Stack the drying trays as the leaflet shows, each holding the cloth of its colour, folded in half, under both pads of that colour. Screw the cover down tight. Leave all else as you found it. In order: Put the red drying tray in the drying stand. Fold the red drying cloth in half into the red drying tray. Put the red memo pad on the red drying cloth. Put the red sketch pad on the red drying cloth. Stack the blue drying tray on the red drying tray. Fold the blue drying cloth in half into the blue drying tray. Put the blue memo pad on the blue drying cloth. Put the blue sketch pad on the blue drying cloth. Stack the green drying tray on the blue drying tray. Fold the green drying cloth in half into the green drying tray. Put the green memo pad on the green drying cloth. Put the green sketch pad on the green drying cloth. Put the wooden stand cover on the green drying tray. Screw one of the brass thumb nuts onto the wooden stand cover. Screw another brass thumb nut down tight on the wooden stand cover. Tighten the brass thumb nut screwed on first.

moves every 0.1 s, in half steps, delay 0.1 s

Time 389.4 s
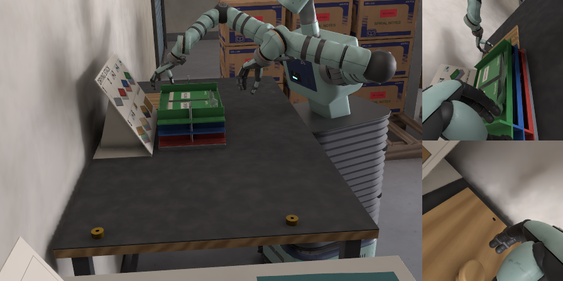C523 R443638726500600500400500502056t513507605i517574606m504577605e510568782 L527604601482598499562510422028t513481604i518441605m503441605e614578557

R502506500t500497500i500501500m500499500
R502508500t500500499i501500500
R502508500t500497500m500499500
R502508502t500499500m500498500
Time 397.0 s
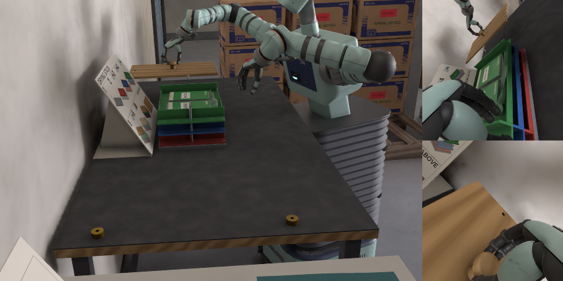C523 R455610736500600500400500494028t514519605i519559605m504559605e525570796 L526604602482598499562510422028t513481604i518441605m503441605e614578557

R528466503500490500500
R526468501500488500500
R524474499500486500500t501523493
R525478497500482500500
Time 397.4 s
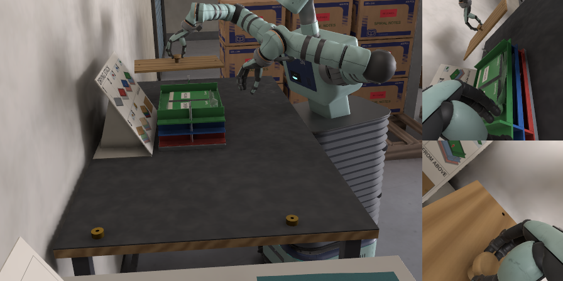C523 R460605736500600500401500485028t514519605i519559605m504559605e528572799 L526604602482598499562510422028t513481604i518441605m503441605e614578557

R527480495500482500500
R527480493502482500500
R525482493500482500500
R525482493500480500500
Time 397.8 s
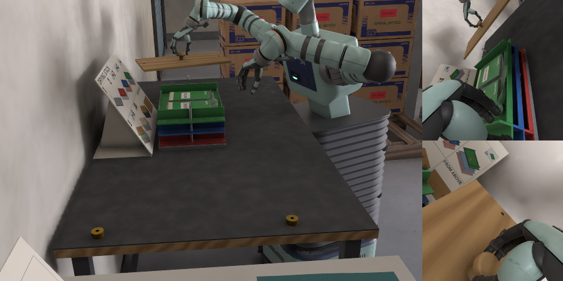C523 R465602735500600500404500471028t513519604i519559605m504560605e531574801 L526604602482598499562510422028t513481604i518441605m503441605e614578557

R527482493500480500500
R527482493500482500500
R525482491500482500500
R523482491500482500500
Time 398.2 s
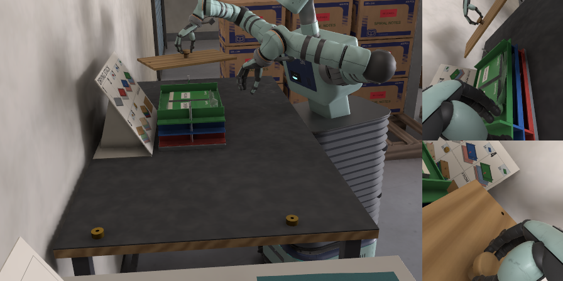C523 R470600733499600500410499457028t513519604i519559605m504560605e533575802 L526604602482598499562510422028t513481604i518441605m503441605e614578557

R522484488500482498500
R520486486500480498500
R516486484500480500500
R514488482500482500500
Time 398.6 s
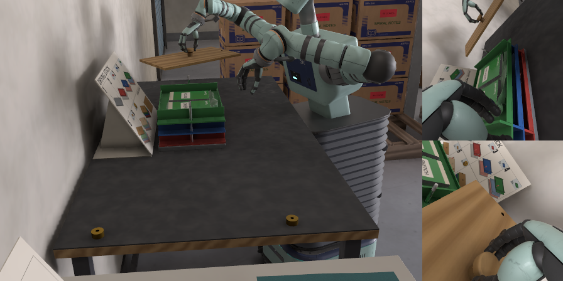C523 R474598731500600500417500444028t513519604i519559605m504560605e533575802 L526604602482598499562510422028t513481604i518441605m503441605e614578557

R511490477500482500500
R509492475500482500500
R509494473500480500500
R507494473500480500500
